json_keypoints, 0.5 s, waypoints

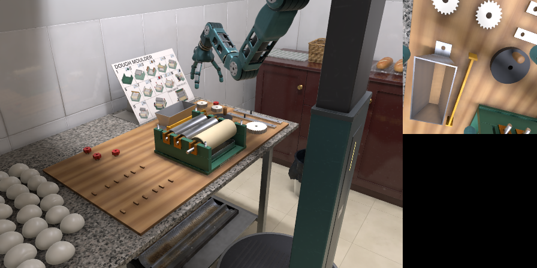R 548 -240 186, 0 0 -100, -97 26 0, 148, tips 0 -83 153, 72 42 152, -72 42 152. Base. Camera -318 969 644, 53 -72 -44, -81 -58 -1
{"arm": {"points": [548.0, -239.8, 306.0, 628.9, -261.5, 185.9, 466.9, -217.9, 186.0], "thumb": [0.0, -83.2, 152.7], "index": [72.2, 41.7, 152.5], "middle": [-72.3, 41.8, 152.4]}, "base": [0.0, 0.0, 0.000]}

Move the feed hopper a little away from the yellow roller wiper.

{"arm": {"points": [516.3, -195.4, 300.4, 592.3, -208.7, 175.9, 427.5, -178.3, 185.2], "thumb": [0.0, -83.6, 152.6], "index": [72.3, 41.3, 152.6], "middle": [-72.0, 42.1, 152.5]}, "base": [-0.1, 0.0, 0.000]}
